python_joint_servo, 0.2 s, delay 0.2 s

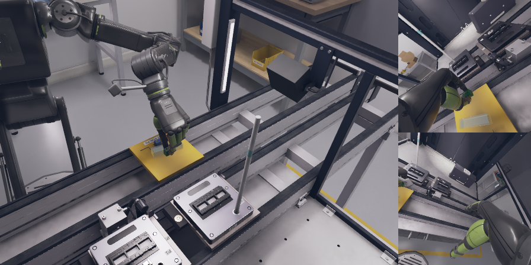R joints 144 8 -93 99 -74 87 -90, 355 65 435, 0 0 -100, 100 0 0, 96, tips 15 -12 123, 21 106 124, 4 106 125, -13 107 122, -28 104 102. L joints 36 66 -24 112 48 -82 44, 495 396 177, 4 2 -100, -96 -27 -5, 2, tips 15 -35 125, 16 -59 126, 7 -45 64, -10 -42 57, -22 -41 52. Torso joints 418. Base. Camera 1071 199 763, -68 33 -66, 39 92 6
right.servo_j([2.508, 0.146, -1.619, 1.729, -1.286, 1.522, -1.572])
right.gripper.move(0.096)
right.move_thumb(0.015, -0.012, 0.123)
right.move_index(0.021, 0.106, 0.124)
right.move_middle(0.004, 0.106, 0.125)
right.move_ring(-0.013, 0.107, 0.122)
right.move_little(-0.028, 0.104, 0.102)
left.servo_j([0.633, 1.159, -0.426, 1.955, 0.846, -1.424, 0.772])
left.gripper.move(0.002)
left.move_thumb(0.015, -0.035, 0.125)
left.move_index(0.016, -0.059, 0.126)
left.move_middle(0.007, -0.045, 0.064)
left.move_ring(-0.010, -0.042, 0.057)
left.move_little(-0.022, -0.041, 0.052)
torso.move(0.418)
base.move(0.000, 0.000, 0.000)

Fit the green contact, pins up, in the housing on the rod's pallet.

right.servo_j([2.509, 0.147, -1.618, 1.731, -1.285, 1.522, -1.571])
left.servo_j([0.902, 0.944, -0.510, 1.490, 0.785, -1.374, 0.471])
left.gripper.move(0.000)
left.move_thumb(0.016, -0.042, 0.123)
left.move_index(0.017, -0.052, 0.123)
left.move_middle(0.007, -0.045, 0.065)
left.move_ring(-0.010, -0.042, 0.058)
left.move_little(-0.021, -0.041, 0.052)
